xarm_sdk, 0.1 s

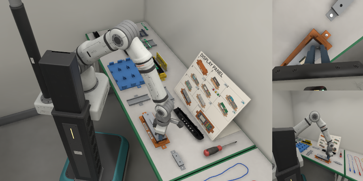R -162 -463 48, 0 0 -100, -98 18 0, 14. Base. Camera -924 -444 1127, 70 10 -70, 15 -99 0
arm.set_servo_cartesian([-162.4, -463.1, 48.0, -179.9, 0.0, -100.4])
arm.set_gripper_position(108)
base.move(0.0, 0.0, 0.0)

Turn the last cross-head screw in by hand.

arm.set_servo_cartesian([-162.4, -464.1, 55.7, -180.0, -0.1, -100.4])
arm.set_gripper_position(177)
